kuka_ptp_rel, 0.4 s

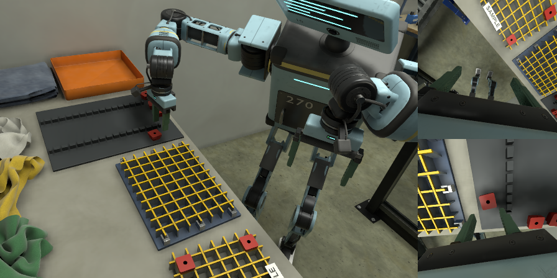R joints 94 97 -68 125 89 -84 -123, 352 -463 71, 2 0 -100, -46 -89 -1, 52. L joints 133 15 -78 78 99 -107 65, 540 59 257, 0 0 -100, 0 -100 0, 110. Torso joints 361. Base. Camera 1146 19 730, -74 -28 -61, -42 90 10

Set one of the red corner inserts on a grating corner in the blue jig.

R: PTP_REL {A1 -0.36, A2 -1.86, A3 0.34, A4 -3.82, A5 -0.22, A6 -0.36, A7 -2.94}
L: PTP_REL {A1 -0.01, A2 -0.04, A3 -0.01, A4 -0.07, A5 -0.01, A6 0.00, A7 -0.03}
